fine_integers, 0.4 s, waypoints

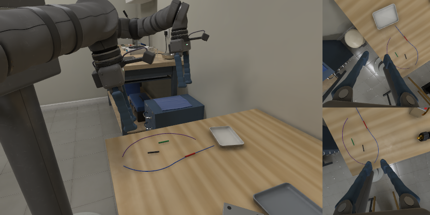R 464 -86 172, 17 10 -98, 35 -94 -3, 28. L 586 228 192, 15 -9 -98, -26 -96 5, 49. Camera 639 -516 418, -18 89 -41, 98 19 -2
46400,-8635,17212,-30155,-5327,-2870,2795,58553,22790,19236,30309,-3995,2446,4886

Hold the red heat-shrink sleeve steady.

53164,-5692,6668,-27701,-9669,-6073,2849,61408,6736,9467,26880,-10533,5896,4887
